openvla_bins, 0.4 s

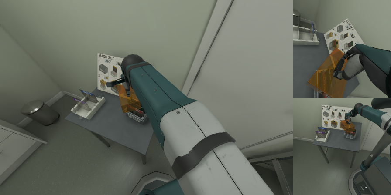R -105 -38 530, -6 66 75, -32 -72 61, 28, tips 16 16 124, 16 75 125, 6 45 63. Base. Head 71 50. Camera 626, 0 -64 -77

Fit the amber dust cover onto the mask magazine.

127 128 128 128 128 128 35 128 128 128 128 128 128 128 128 128 227 137 166 128 128
